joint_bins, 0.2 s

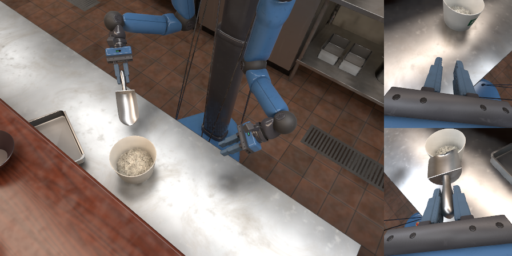R joints 23 -17 129 49 -91 117, 410 -173 197, 51 61 -61, 77 -64 0, 22. L joints 47 -13 118 54 -101 101, 389 290 160, 56 -56 -61, -71 -71 0, 24. Torso joints 814. Camera 896 478 1037, -47 -31 -83, -61 79 6

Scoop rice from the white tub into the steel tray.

119 123 136 122 137 137 0 128 128 128 128 128 128 65 128
